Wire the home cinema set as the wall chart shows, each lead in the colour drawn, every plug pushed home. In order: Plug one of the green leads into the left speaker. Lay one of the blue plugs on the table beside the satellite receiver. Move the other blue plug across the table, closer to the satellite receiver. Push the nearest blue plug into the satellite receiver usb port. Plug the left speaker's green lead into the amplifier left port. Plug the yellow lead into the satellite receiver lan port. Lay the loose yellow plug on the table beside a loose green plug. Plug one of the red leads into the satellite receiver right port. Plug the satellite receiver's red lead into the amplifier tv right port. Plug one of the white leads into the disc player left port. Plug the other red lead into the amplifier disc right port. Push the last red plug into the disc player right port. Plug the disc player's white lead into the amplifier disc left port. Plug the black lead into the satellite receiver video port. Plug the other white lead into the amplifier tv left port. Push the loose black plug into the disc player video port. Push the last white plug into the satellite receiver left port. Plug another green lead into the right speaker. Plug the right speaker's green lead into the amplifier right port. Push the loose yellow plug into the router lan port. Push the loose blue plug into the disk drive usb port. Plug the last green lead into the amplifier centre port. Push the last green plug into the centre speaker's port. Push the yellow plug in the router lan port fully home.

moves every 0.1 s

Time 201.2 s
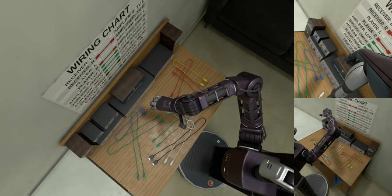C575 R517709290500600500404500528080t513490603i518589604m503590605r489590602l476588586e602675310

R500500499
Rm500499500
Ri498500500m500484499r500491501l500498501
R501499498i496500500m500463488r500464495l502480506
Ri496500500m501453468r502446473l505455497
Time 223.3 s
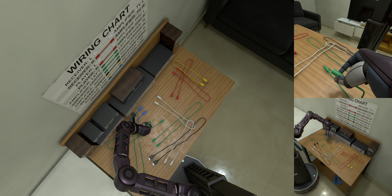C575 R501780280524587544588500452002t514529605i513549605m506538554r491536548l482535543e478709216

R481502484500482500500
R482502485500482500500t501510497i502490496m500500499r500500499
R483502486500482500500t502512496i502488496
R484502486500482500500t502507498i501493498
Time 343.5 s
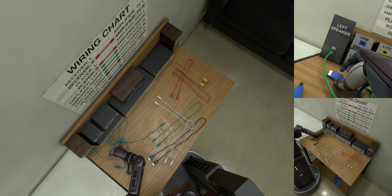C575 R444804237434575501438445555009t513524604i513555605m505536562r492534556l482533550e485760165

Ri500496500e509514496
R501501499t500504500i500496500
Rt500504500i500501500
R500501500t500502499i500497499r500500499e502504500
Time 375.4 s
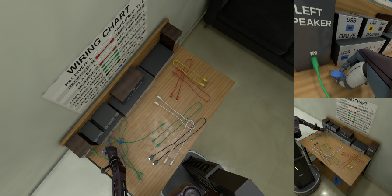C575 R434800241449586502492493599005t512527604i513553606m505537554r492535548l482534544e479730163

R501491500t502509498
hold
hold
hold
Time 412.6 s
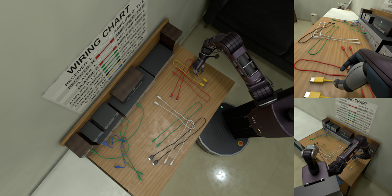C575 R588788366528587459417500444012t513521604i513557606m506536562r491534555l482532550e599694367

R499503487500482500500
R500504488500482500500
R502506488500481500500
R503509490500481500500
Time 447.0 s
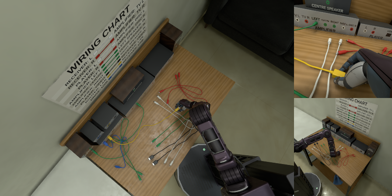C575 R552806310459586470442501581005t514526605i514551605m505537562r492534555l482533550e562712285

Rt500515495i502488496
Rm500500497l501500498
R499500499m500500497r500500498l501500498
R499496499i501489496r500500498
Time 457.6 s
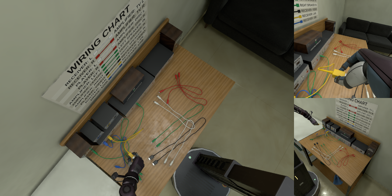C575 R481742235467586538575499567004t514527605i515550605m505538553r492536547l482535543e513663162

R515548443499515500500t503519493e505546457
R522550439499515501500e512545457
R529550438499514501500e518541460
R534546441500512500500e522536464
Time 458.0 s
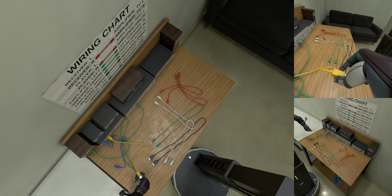C575 R492764208475586544587500549004t515527605i515550605m505538553r492536547l482535543e518682143

R535537449500510500500e524528469
R532528458499509500500e522522475
R527521466499507500500
R522515474499505500500e516511486
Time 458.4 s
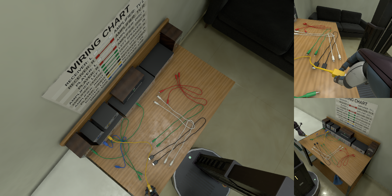C575 R505776191481586547592500538004t515527605i515550605m505538553r492536547l482535543e528693131

R517510481499504500500e514509489
R511505488e509504493
R505502495e501500499
Rt502517494i501484493
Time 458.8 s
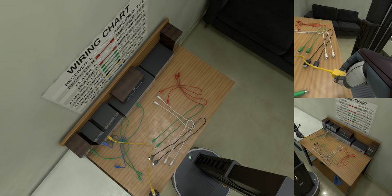C575 R509779186482587547593500536004t515527605i514550605m505538553r492536547l482535543e532695128

R501499500t502519494i502482493
Rt502513496i502488496
Rt499510497i501492497
Rt498509497i500491497
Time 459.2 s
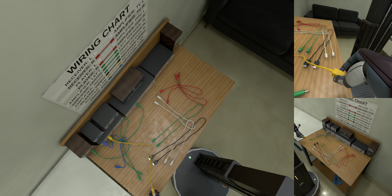C575 R509779186482587546593500536004t516527605i513551605m505538553r492536547l482535543e532695128

hold
R501499501m500500501
hold
hold
hold
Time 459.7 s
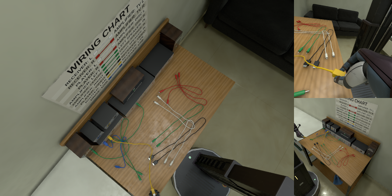C575 R509779187482587546593500536004t515527605i513551605m505538553r492536547l482535543e532695128

R501508501e497506503
R502518501e495511505
R501528501
R501535500
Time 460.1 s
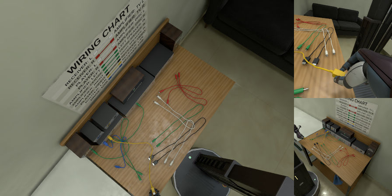C575 R509786187482587547593500536004t515527605i513551605m505538553r492536547l482535543e531700129

R501539500500501501500t500510497i502489496r500500501
R502539500t500512497i502487496
R502533500t500514496i502486495m500500499
R501524500t500516495i503484494r500500499
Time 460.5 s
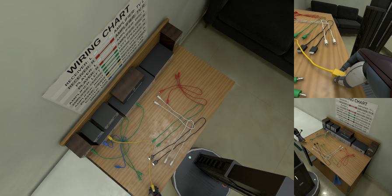C575 R509802187483586547594500535004t515527605i513551605m505538553r492536548l482535543e530714134

R501513500t500518494i503483493
Rt500516495i503484494
Rt500510497i502490497
R501499500i501491497
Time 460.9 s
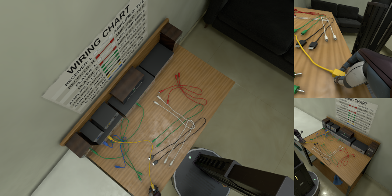C575 R509806187482587547594500535004t515527605i514551605m506538552r492536547l482535543e530717135

Rt500509497m500500501
Rt500505499i501495499
R501499500501500500500t500501500i501500500m500500499
Rt500498500i500502500m500500499
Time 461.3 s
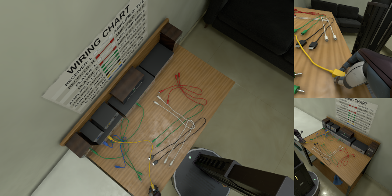C575 R509806187482586547594500535006t515526605i514552606m506538553r492536547l482535543e530717135

Rt500496500i500504500
Rt500493499i500506499m500500502r500500501l500500501
Rt499495499i500504499m500499503r500497503l501498502
Rt498498500i499502500m500500506r500498505l501498505
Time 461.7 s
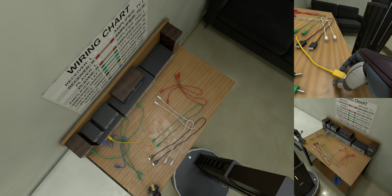C575 R509806187482586548594500535014t514521605i513557605m506537554r492535548l482534544e531718135

Rt498501500m500500505r500499503l500499503
R501498500m500500505r500500502l500500502
R501494500m500499504r500500502l500500501
R501489500
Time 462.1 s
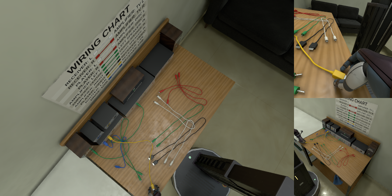C575 R509805187482586547594500535013t513521605i513558606m506537560r492534552l482533547e531717134

R501484500m500500502r500500502l500500501
R501480500r500500502l500500501
R501477500l500500501
R501481500r500500502l501500501
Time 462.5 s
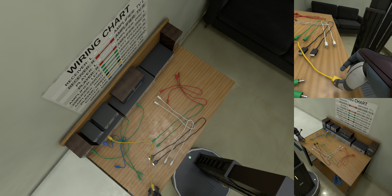C575 R509797187482586547594500535013t513522605i513557606m506537562r492534554l482533548e531710132

R501491500l501500501
R501498500500500500500l500500501
Rl500500501
hold
R501494500t500504499i500496499
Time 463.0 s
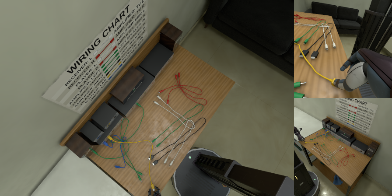C575 R509794187482586547594500535013t513522605i513557606m506537562r492534556l482533550e531708131

R501485500t500510498i501490498m500500499r500500498l500500499
R501473500t500505499i500496499m499500500r500500499l501500500
R502462500t500498501i500502501r499500500l500500501e501466494
R502452500t500495501m500500501r500500501l500500501e498454497
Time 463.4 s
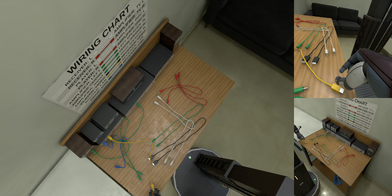C575 R509784187482586547594500535004t513527604i513552605m505537562r492534555l482533550e531698129

R501447500e498447501
R501448500e500450504
R501454500e503456505
R501467500e504471504
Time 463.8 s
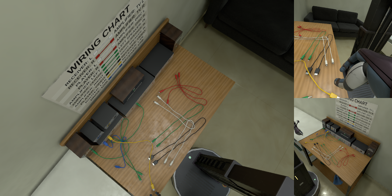C575 R509762187482587547594501535010t513523604i513555606m505537562r492534556l482533550e532676130

R501485500
hold
hold
hold
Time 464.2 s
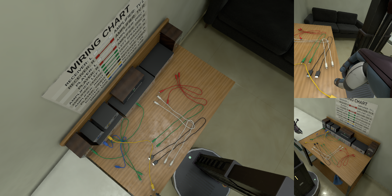C575 R509759187482586547594500535010t513523604i513555606m505537562r492534556l482533550e532673130

hold
B499499497
B497495487
B493489473
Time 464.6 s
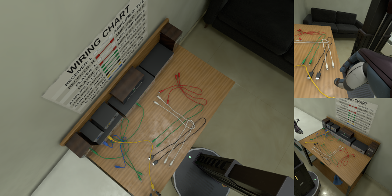C575 R509758191483586548595500533010t513523604i513555606m505537562r492534556l482533550e531674133

B489483459
B486479447
B484476438
B482474432
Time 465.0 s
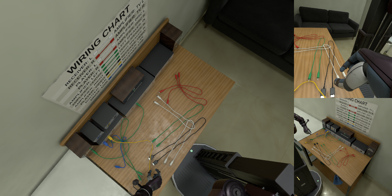C575 R509759221492586550599500516010t513523604i513555606m505537562r492534556l482533550e522674157

B481473428
R502499500 B481473429
B482474432
B483475436
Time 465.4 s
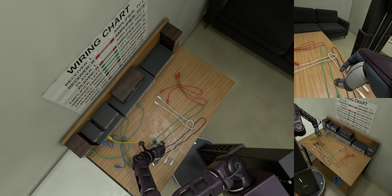C575 R517759259503586550600500495010t513523604i513555606m505537562r492534556l482533550e516673193

B485479445
B489483457
B492488469
B496494484
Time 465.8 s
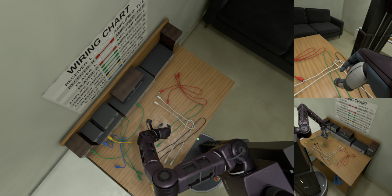C575 R525759279509586550598500483010t513523604i513555606m505537562r492534556l482533550e517673216

hold
hold
hold
hold
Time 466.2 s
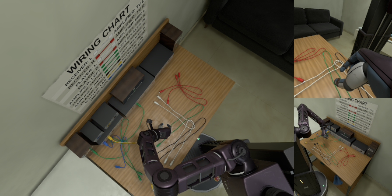C575 R525758278509586550598500483010t513523604i513555606m505537562r492534556l482533550e517673218

hold
hold
hold
R501500499
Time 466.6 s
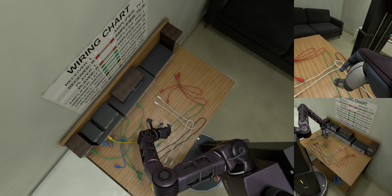C575 R525759278509586550598500483010t513523604i513555606m505537562r492534556l482533550e517674218

R501504499e500505501
R501512500e500512501
R501519500e500520500
R501524499e499525500
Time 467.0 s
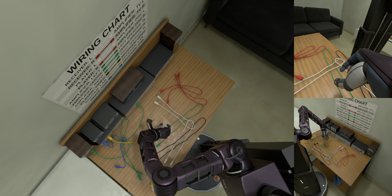C575 R525765278509586550598500483010t513523604i513555606m505537562r492534556l482533550e517679218

R501526499e499525501
R501524499e499524501
R501522500e499523501
R501519500e500520500
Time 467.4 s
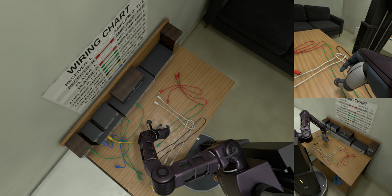C575 R525776278509586550598500483010t513523604i513555606m505537562r492534556l482533550e516689218

R501514499e501516500
R501506499e502509499
Re501503499
hold
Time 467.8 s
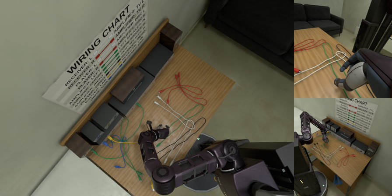C575 R525778278509586550598500483010t513523604i513555606m505537562r492534556l482533550e517694218

hold
hold
R503502507500493500500e499498504
R505503514500485500500e500497502
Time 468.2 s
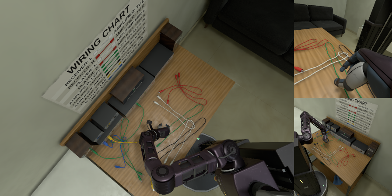C575 R526779281505586550599500490010t513523604i513555606m505537562r492534556l482533550e517693218

R506502515500482500500e501497500
R506501514500481500500e501498499
R506502513500481500500e501497498
R505502513500482500500e500501499
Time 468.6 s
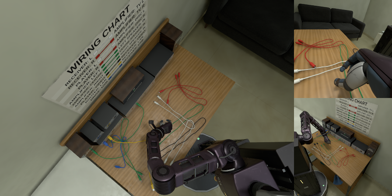C575 R527780287491587549598500518010t513523604i513555606m505537562r492534556l482533550e517692218

R505502513500482500500e500502499
R505502512501482500500e499502501
R505502511501482501500e499504499
R504502511500481501500e499509496
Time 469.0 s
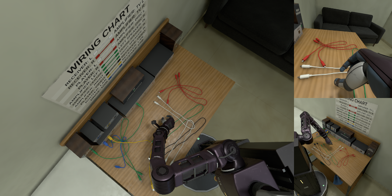C575 R528781292478586545590500544010t513523604i513555606m505537562r492534556l482533550e517693218

R504501511500481500500e499512494
R504501511500482500500
R505502510500482500500
R505501511500482500500e497518500
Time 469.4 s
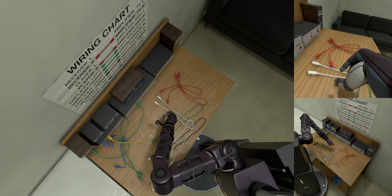C575 R530782297467587537574500567010t513523604i513555606m505537562r492534556l482533550e516700216

R504501511500482500500e496518505
R504501511501482500500e495517510
R504501510501481500500e495520511
R503501511500481501500e494525512
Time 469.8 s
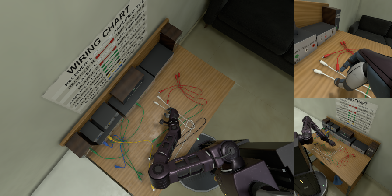C575 R530783302458587527553500585010t513523604i513555606m505537562r492534556l482533550e514707219

R503501511500482501500e495526515
R504501510500482500500
R503502510500481500500
R503502510500482501500
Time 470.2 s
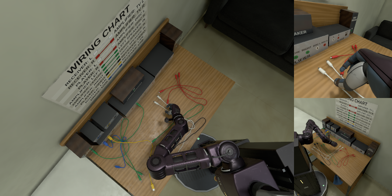C575 R531784306452587514528500596010t513523604i513555606m505537562r492534556l482533550e512719226

R503501510500482501500
R503501510500481501500
R503502510500481500500e501522533
R503500512500482500500e495487556
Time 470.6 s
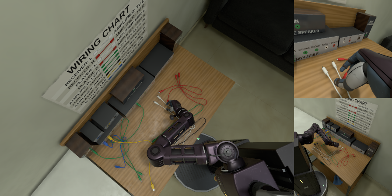C575 R532785310451587500500500600010t513523604i513555606m505537562r492534556l482533550e513731238

R503497512501485500500e497437588
R502500508500488501500
R502503504499488500500e524440580
R502502505500485500500e533448578
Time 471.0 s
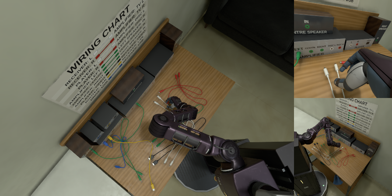C575 R532785314451586491481500598010t513523604i513555606m505537562r492534556l482533550e515707271

R504503508499483500500e533470559
R503501511500481500500e525487538
R502501510500481500500e521493529
R502502510500482500500e518498523
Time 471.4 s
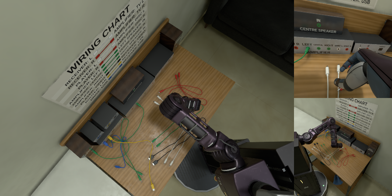C575 R534786318455586477455500589010t513523604i513555606m505537562r492534556l482533550e527698291

R502502511500482500500e516500519
R502501512500481500500e514502516
R502501511500482500500e514502515
R502501511501482500500e515503515
